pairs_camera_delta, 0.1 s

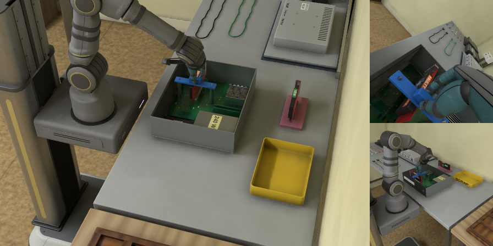R 34 -142 1749, 1 73 69, 29 -66 69, 7, tips 12 29 104, 18 48 106, 1 49 104. Base. Camera 1201, -1 -73 -69

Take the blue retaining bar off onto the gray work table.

position x=+0 y=-9 z=-9 rotation rx=-0.1 ry=+0.1 rz=-0.1 grip=-7 thumb thumb_x=+7 thumb_y=+41 thumb_z=-28 index index_x=-4 index_y=-32 index_z=-20 middle middle_x=+4 middle_y=-14 middle_z=-8 | base forward=+0 left=+0 turn_left=+0.0
